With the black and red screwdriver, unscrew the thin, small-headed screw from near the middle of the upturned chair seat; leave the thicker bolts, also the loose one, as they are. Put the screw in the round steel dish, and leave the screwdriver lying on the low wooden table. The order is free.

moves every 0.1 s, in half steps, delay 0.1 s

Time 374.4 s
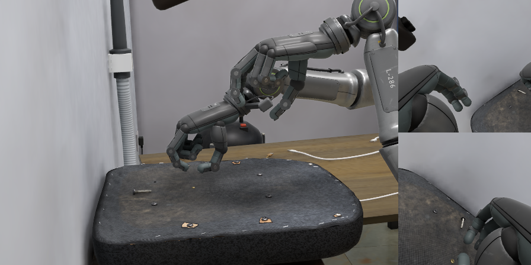C513 R489597579476597492405475482007t521538628i521574630m507551589r488548579l474546571e606559621 L521553538458591499591542501048t518477648i528412649m507411649r488452579l474454571e592588504

R505510502
R506504504
hold
hold
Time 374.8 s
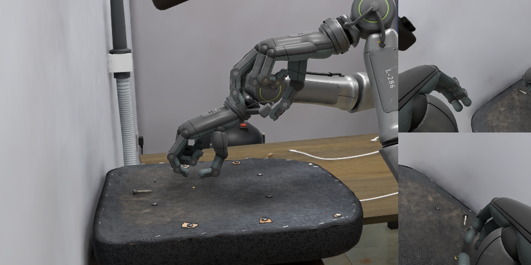C513 R489600579476597492405475482007t521538628i521574630m507551589r488548579l474546571e606561621 L521553538458591499591542501048t518477648i528412649m507411649r488452579l474454571e592588505

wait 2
R505500502495506498500
R505502502490512496500
R505504502483520494500
R508504503480524493500
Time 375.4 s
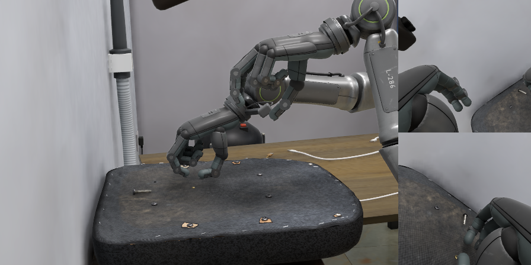C513 R489600579477597491404476485007t521538628i521574630m507551589r488548579l474546571e606560621 L521553538458591499591542501048t518477648i528412649m507411649r488452579l474454571e592588505

R508506503478526494500
R508506503480526493500
R507506501482522492500
R507504501484518493500
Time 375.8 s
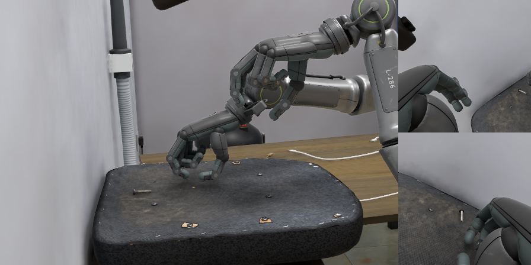C513 R490601579479596482402479503007t521538628i521574630m507551589r488548579l474546571e606562621 L521553538458591499591542501048t518477648i528412649m507411649r488452579l474454571e592588505

R505500502490512497500
R505498502496506500500
hold
hold
